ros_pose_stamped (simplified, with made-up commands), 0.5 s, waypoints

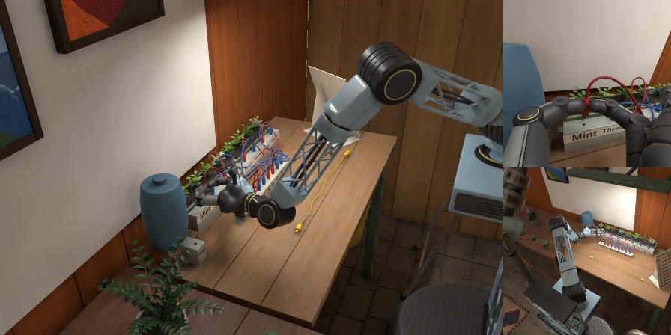R 861 389 966, 97 -24 -9, -24 -97 1, 4, tips 0 -16 157, 30 123 158, 0 11 159, -30 126 155. Base. Camera 168 1403 1750, 40 -76 -51, -90 -44 -3
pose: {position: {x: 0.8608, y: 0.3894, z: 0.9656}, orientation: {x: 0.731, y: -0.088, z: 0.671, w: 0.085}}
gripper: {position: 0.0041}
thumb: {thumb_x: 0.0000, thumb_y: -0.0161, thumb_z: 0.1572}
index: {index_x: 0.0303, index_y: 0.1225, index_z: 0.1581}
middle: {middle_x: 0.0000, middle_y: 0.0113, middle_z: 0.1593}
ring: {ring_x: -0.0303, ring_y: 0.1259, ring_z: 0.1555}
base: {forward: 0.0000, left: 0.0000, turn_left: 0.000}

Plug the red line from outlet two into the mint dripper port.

pose: {position: {x: 0.8868, y: 0.3856, z: 0.9227}, orientation: {x: 0.702, y: -0.084, z: 0.702, w: 0.085}}
gripper: {position: 0.0000}
thumb: {thumb_x: 0.0000, thumb_y: -0.0023, thumb_z: 0.1493}
index: {index_x: 0.0303, index_y: 0.1227, index_z: 0.1579}
middle: {middle_x: 0.0000, middle_y: -0.0101, middle_z: 0.1459}
ring: {ring_x: -0.0303, ring_y: 0.1259, ring_z: 0.1554}
base: {forward: -0.0001, left: 0.0000, turn_left: 0.000}
